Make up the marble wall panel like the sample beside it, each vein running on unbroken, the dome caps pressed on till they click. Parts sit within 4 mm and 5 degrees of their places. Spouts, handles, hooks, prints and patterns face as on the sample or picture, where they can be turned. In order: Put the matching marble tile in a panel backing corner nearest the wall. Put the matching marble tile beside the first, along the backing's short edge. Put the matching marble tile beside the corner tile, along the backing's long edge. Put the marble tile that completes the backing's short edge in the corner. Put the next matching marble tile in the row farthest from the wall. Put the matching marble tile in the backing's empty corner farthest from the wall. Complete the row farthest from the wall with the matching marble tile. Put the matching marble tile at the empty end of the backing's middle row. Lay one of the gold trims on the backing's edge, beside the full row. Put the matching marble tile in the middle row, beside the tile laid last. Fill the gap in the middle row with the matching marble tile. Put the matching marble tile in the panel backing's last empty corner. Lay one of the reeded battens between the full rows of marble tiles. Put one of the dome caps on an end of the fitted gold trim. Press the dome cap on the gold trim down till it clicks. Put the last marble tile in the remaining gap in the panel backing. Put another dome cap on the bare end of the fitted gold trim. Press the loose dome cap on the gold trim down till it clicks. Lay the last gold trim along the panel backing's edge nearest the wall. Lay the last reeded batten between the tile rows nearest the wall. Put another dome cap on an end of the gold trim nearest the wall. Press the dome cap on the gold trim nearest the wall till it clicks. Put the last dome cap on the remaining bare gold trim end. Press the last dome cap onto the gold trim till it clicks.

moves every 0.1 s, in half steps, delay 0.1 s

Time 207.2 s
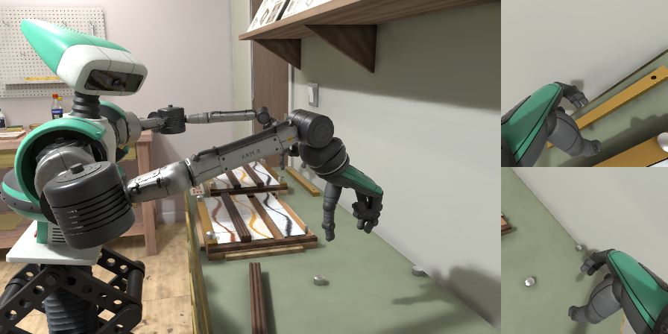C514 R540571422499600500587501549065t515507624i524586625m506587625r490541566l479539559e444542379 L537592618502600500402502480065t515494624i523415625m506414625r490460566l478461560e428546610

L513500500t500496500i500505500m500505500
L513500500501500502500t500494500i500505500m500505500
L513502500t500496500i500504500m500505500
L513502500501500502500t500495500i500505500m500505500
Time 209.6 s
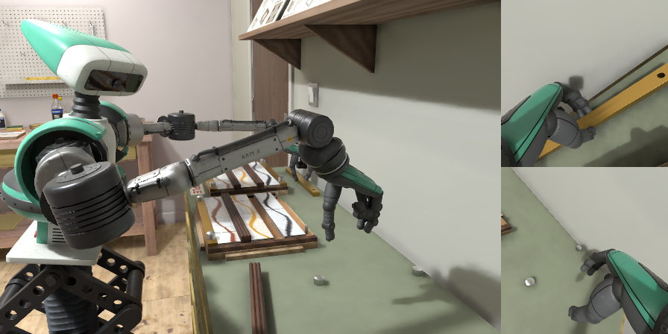C514 R540571422499600500587501549065t515507624i524586625m506587625r490541566l479539559e444542379 L544604618500600500402500481021t515472625i524436625m506436626r490460566l479461560e437550602

L500458500t502478492m499510496r500500497l501500497
L500430494i498511497m499512496r500500497l501499498
L495412485t502479493i499512497r500500497l501499498
L489416459r500500497l500500498
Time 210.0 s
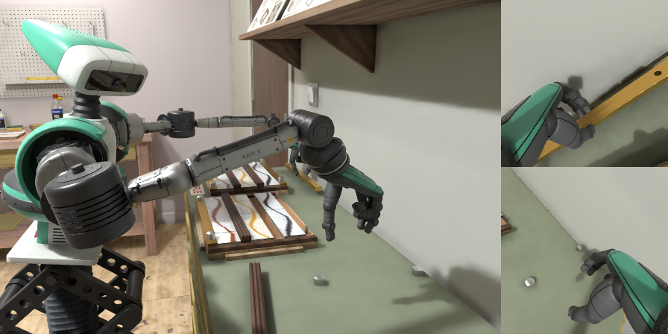C514 R540571422499600500587501549065t515507624i524586625m506587625r490541566l479539559e444542379 L544597618500600500402500481019t515469624i523435625m506436625r490460562l479461556e436547603

L484434429t501480493i499511496m500511495r500500497l500500498
L481462405t501481494i499509497m500510496l500500498e478476515
L477482394t501483494m500509496r500499497l500499498e487484512
L477496386t501483495i499508498l500499498e491486505
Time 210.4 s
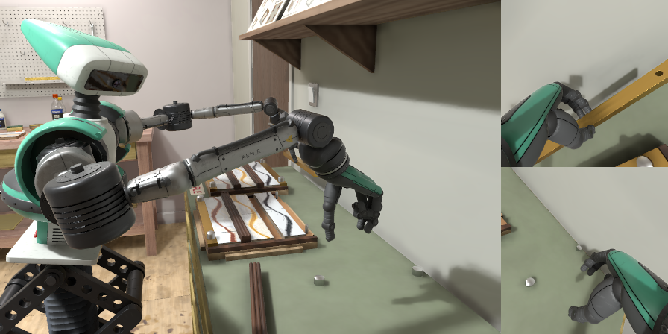C514 R540571422499600500587501549065t515507624i524586625m506587625r490541566l479539559e444542379 L541583605501600500402501481019t515470624i524436625m506436625r491460559l479460553e433541606

L476502384t501484495m500508497
L478494383r499499499l500499499
L474502384
L477498386500500500500i499507498r499499499
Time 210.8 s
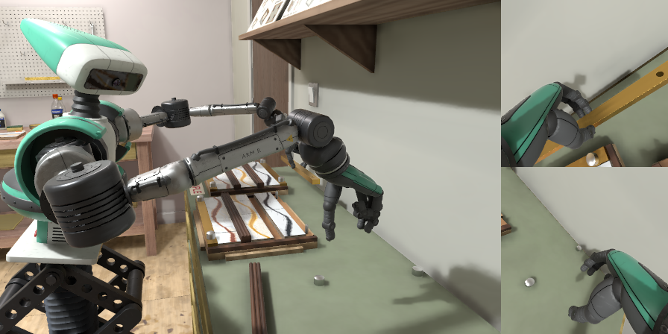C514 R540571422499600500587501549065t515507624i524586625m506587625r490541566l479539559e444541379 L536583581501600500402501481019t515470624i524436625m506436625r490459557l478459552e432539606

L477496386t500485496r500498499e526484475
L477498386
L476498384
L476498384
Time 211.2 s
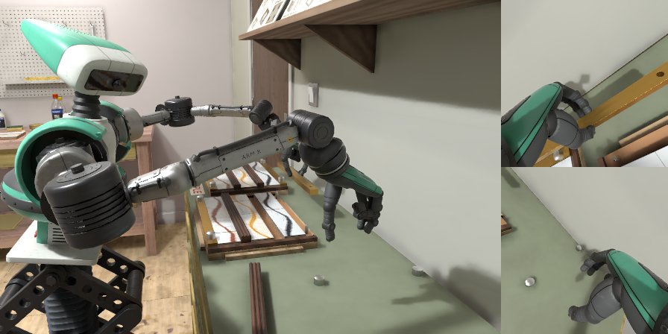C514 R540572422499600500587501549065t515507624i524586625m506587625r490541566l479539559e444542379 L531583557501600500402501481019t515470624i524436625m507436625r490457556l478458551e437537602

L476500384e538490453
L478504390t501486496i499506498m499507497e536490449
L479508398500498500500e537494444
L484520428e525504461
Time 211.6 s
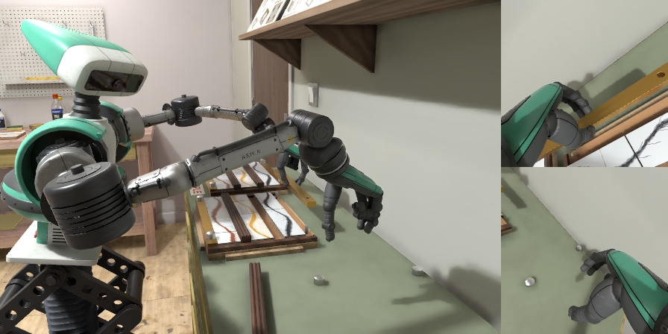C514 R540571422499600500587501549065t515507624i524586625m506587625r490541566l479539559e444542379 L526584533500600500402501481019t515470624i524436625m506436625r490457556l478458551e444536592

L492534461e514512479
L498528488
Lt501484495m500508497
hold
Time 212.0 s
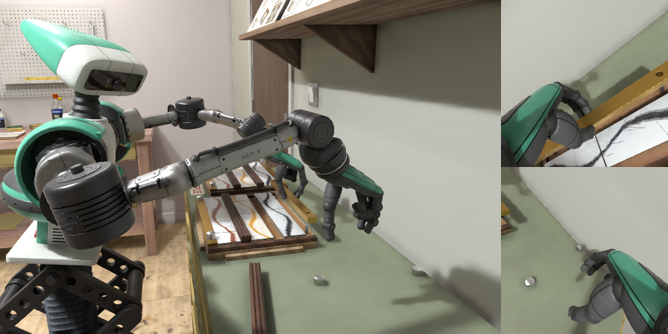C514 R540571422499600500587501549065t515507624i524586625m506587625r490541566l479539559e444542379 L524589523500600500402500480019t515470624i523436625m506436625r490457556l478458551e448537586

hold
L497506499499502498500
L500514500501504496500i499507498
L501516502
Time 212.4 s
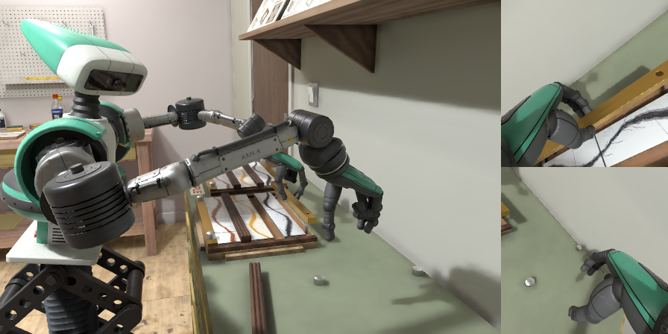C514 R540571422499600500587501549065t515507624i524586625m506587625r490541566l479539559e444542379 L524590523501600500402501480019t515470624i523436625m506436625r490457556l478458551e448538586

L501512502
L496508499
L491504497
L493502498
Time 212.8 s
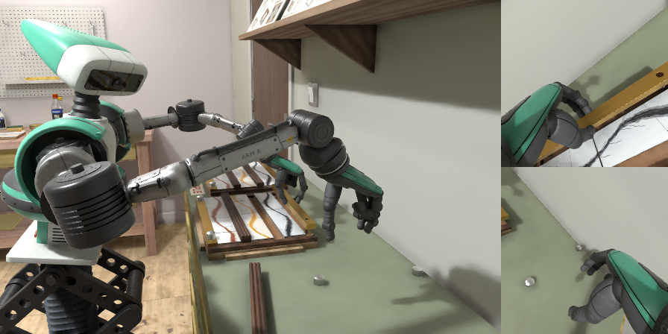C514 R540571422499600500587501549065t515507624i524586625m506587625r490541566l479539559e444542379 L524593523502600500402502482019t515470624i523436625m506436625r490457556l478458551e448539587

L503504501
L503508501
L500512500
L497512499
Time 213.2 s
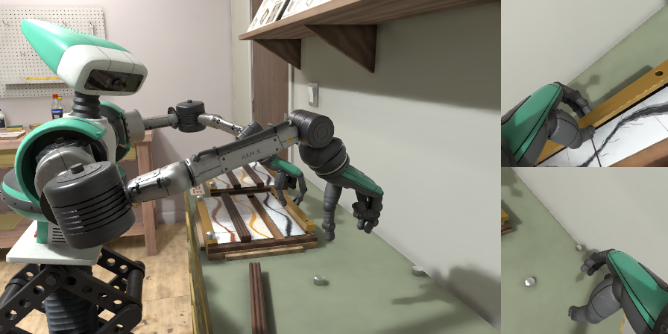C514 R540571422499600500587501549065t515507624i524586625m506587625r490541566l479539559e444542379 L524594523502600500402502481019t515470624i523436625m506436625r490457556l478458551e448540587

L500510500
L500504500
hold
hold
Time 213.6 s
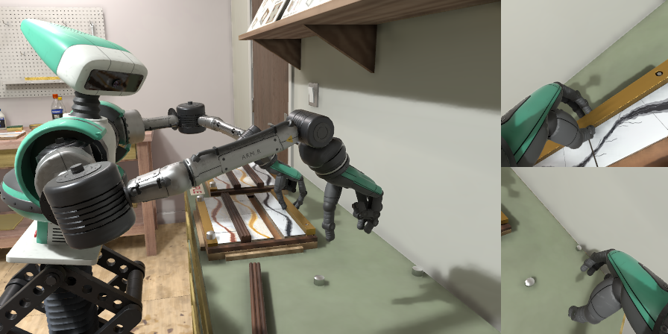C514 R540571422499600500587501549065t515507624i524586625m506587625r490541566l479539559e444542379 L524597523502600500402502482019t515470624i523436625m506436625r490457556l478458551e448541587

hold
R479506494500506500500t500503500i500499500m500499500 L500500500t500492498i500504499m500504498
R460514487500512500500t500505500i499498500m500498500r500500498l500500498 L500502500t501500500i500501500m500501500
R443522480500518500500t500504500i500496500m500496500r500500501l500500501 Lt500501500i500499500m500499500
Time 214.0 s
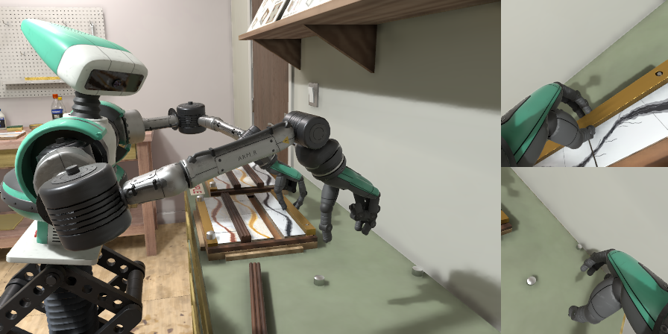C514 R538572421499600500589501546063t515508624i524586625m506586625r490541566l479539559e443542378 L524597523502600500402502482020t515471624i524436625m506436625r490457556l478458551e448541587

R435526478500522500500t500504500i500497500m500497500r500500499l500500499 Lt500502500i500498500m500498500
R430526478500522500500t500501500r500500501l500500501 Lt500502500i500498500m500498500
R431524480500522500500t500504500i500495500m500495500 L498498501t500503500i500497500m500497500
R431524480498522501500t500504500m500495500 L498480501t500506500i500497500m500496500
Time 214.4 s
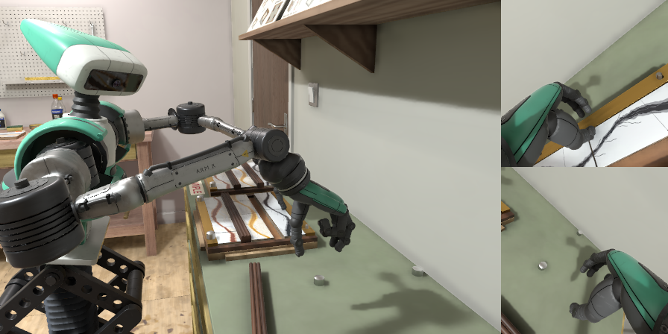C514 R524578416499600500595501532056t515512624i524583625m506583625r490540565l478539559e429545372 L524597523502600500402502482023t515472624i524434625m506434626r490457556l478458551e448541587

R431526480498522501500t500504500i500495500m500495500e428518485 L497460505t500504500i500499500m500498500
R431528480500522500500t500504500i500495500m500495500e428520491 L492446530499502498500t500504500i500497500m500496500r500501502l500501503e481474527
R431528480500522500500t500504500i500495500m500495500 L485448559500506500500r500502506e465474549
R433532479501522502500t500504500i500495500m500495500 L478458584500508500500t500504500i500495500m500496500r500502504l501502506e449484566
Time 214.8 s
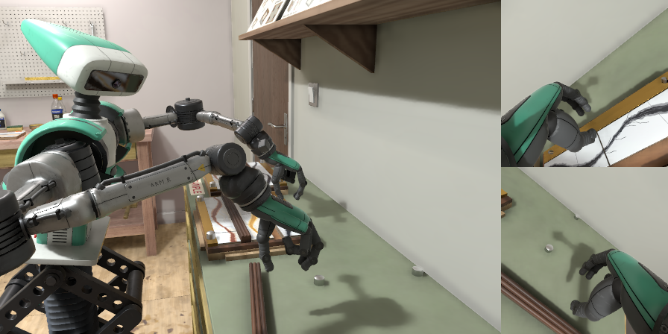C514 R510583412500600500599500516045t515517624i524576625m506577625r490540566l478539559e413548370 L523589526503600500402503483032t515477624i524431625m506430626r490458557l478459552e447538589

R438538482501520502500t500504500i500496500m500496500 L475474600501508502500t500502500i500497500r500503504e437494574
R458544488501512502500t500504500m500497500 L473482607501508502500t500504500i500496500m500497499r500502503l500500503e432500571
R479542494498506501500t500504499i500498499r500500499l501500499 L473482607501508502500r500501503l500500502e428504566
R493528498t500501500i500499500r500500501l501500500 L472484605499510503500t500504500i500496500m500496500r500500502l500500502e423504562
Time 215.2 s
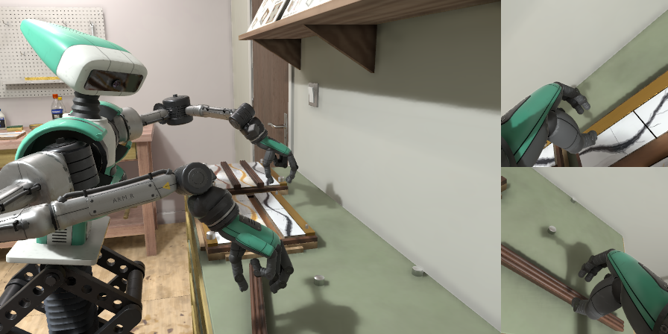C514 R499591409500600500600500505035t515521624i524571625m506572625r490540566l478539559e399550370 L517583547502600500401502488039t515480624i524426625m506426625r490461563l478460557e434536604

Rt500501500 L474484604499510503500r500500502
Ri500501500r500500501l500500501 L473484607500508500500t500504500i500496500m500496500r500500502
L472484605500508500500i500498500
L472484605501510502500t500504500i500497500m500497500r500499501
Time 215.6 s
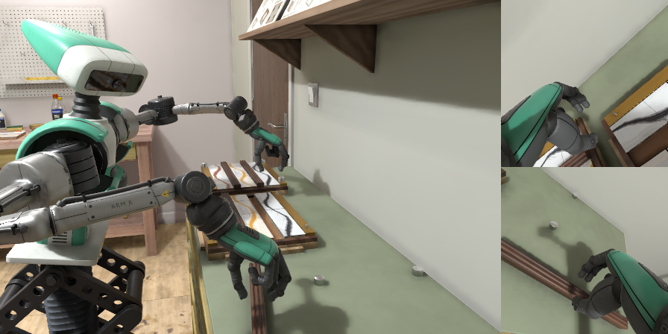C514 R499594409500600499600500504033t515523624i524571625m506571625r490540566l479539560e398550370 L512580569502600500400502495047t515484624i524422625m506422625r490461565l479460559e419538615

L474484604501510502500
L477482599501510502500t500504500i500496500m500496500
L477482595501512502500t500502500i500498500m500498500e450498514
Re500500500 L476480598503510501500t500504500i500496500m500496500
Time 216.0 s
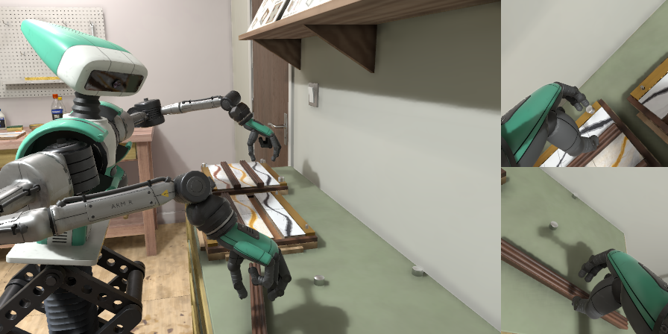C514 R499594409500600499600500504034t515523624i524571625m506571625r490540566l479539560e398550370 L506576590501600500400501502055t515488624i524419625m506419625r490460566l479460559e405540621

L475480602503508501500t500502500i500498500m500498500
L475486602501508502500t500504500i500496500m500496500
L478482597501508502500t500502500i500498500m500498500
L481488575501506502500t500503500i500497500m500497500
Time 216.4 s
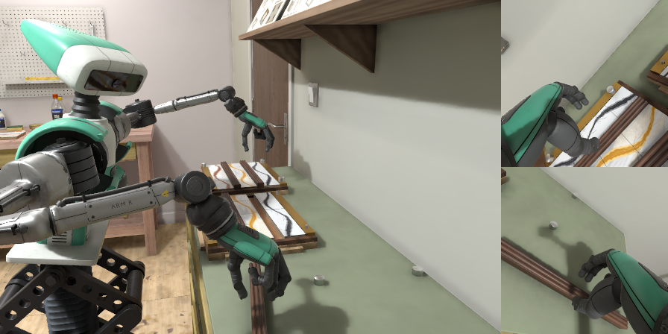C514 R499594409500600499600500504034t515523624i524571625m506571625r490540566l479539560e398550370 L502573611500600500400500509061t515491624i524415625m506415625r490460566l479460559e397541623

L486492550500504500500
L494494527500502500500i500499500m500499500
hold
L500500500
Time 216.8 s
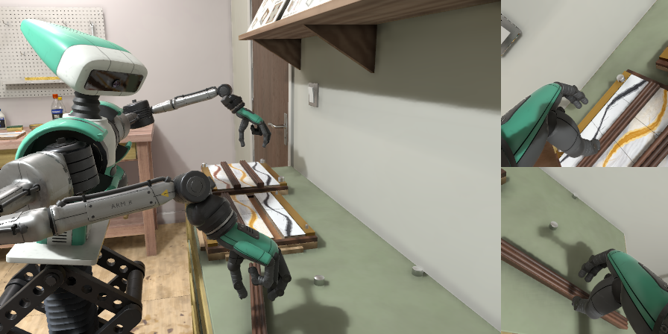C514 R499594409500600499600500504034t515523624i524571625m506571625r490540566l479539560e398550370 L499571620500600500401500511065t515493624i524413625m506413625r490460566l479460559e395541623

hold
hold
hold
R500514500
R502530499503500501500t500502500i500499500m500497500
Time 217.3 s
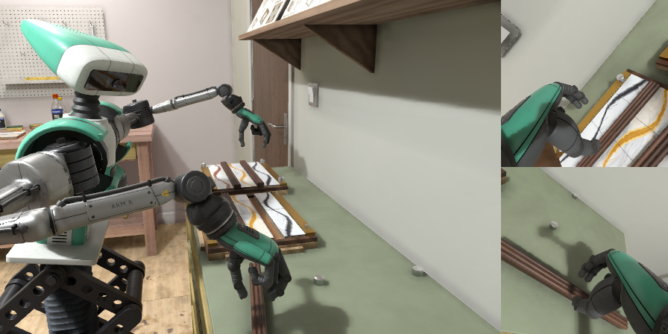C514 R499594409500600499600500504034t515523624i524571625m506571625r490540566l479539560e398550370 L499571620500600501401500511065t515493624i524413625m506413625r490460566l479460559e395541623

R500538500t500503500i500500501m500499500r500500499
R500536500t500509499i499496500m500496499r500500498l500500498
R500522500t500504500i500496500m500496500r500500499l500500499
R500512500t500503500i500494500m500495500l501500500
